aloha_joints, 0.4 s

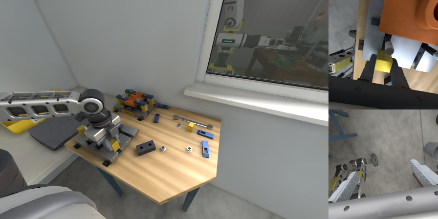R joints 117 100 -94 124 -81 111 -150, 269 -419 206, 0 0 -100, -7 -100 0, 110. L joints 73 95 -86 135 83 -80 132, 271 344 66, 0 -1 -100, 100 1 0, 29. Torso joints 429. Base. Camera 118 37 455, 71 34 -61, 43 -90 0
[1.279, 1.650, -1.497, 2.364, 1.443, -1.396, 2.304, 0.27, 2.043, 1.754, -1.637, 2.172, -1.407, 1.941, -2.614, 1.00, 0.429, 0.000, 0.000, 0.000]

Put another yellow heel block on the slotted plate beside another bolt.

[1.276, 1.649, -1.499, 2.363, 1.439, -1.393, 2.305, 0.00, 2.043, 1.753, -1.637, 2.172, -1.407, 1.941, -2.613, 1.00, 0.429, 0.000, 0.000, 0.000]
